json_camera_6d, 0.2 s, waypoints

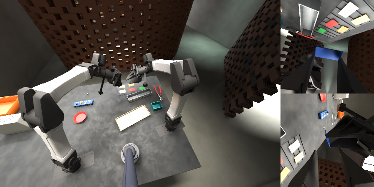R -81 -88 668, -93 29 23, -34 -42 -84, 47. L -156 -78 680, 61 6 79, -60 -62 51, 51. Camera 641, 0 -64 -77
{"right": {"position": [-0.081, -0.088, 0.668], "rotation": [0.150, 0.860, -0.487, -0.336, -0.419, -0.843], "gripper": 0.047}, "left": {"position": [-0.156, -0.078, 0.680], "rotation": [-0.519, 0.781, 0.347, -0.596, -0.622, 0.508], "gripper": 0.051}}

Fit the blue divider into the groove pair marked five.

{"right": {"position": [-0.102, -0.090, 0.671], "rotation": [0.126, 0.862, -0.491, -0.333, -0.429, -0.840], "gripper": 0.047}, "left": {"position": [-0.155, -0.077, 0.680], "rotation": [-0.521, 0.776, 0.356, -0.582, -0.628, 0.516], "gripper": 0.051}}
